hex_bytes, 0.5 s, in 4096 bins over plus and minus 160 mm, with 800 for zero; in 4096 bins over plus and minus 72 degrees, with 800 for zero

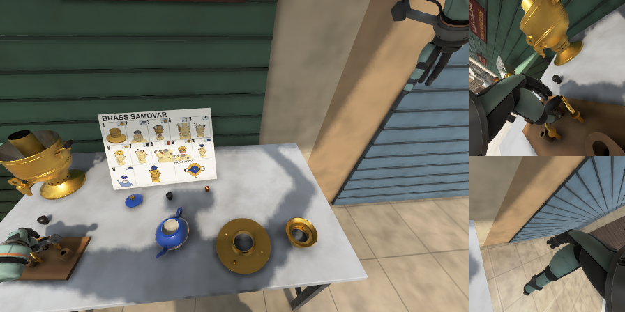R 392 150 401, 0 100 1, 81 -1 59, 81, tips 13 -10 103, 18 89 104, 3 90 105. L -577 579 240, -17 96 22, 79 26 -55, 33, tips 13 -16 105, 20 -62 105, 6 -62 106. Base. Camera 630, 1 67 74, 100 -2 0

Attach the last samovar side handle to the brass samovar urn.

8008008008008008000008008008008008008008008008008017EF80162C7A680A970800800800800800800800800800800800800
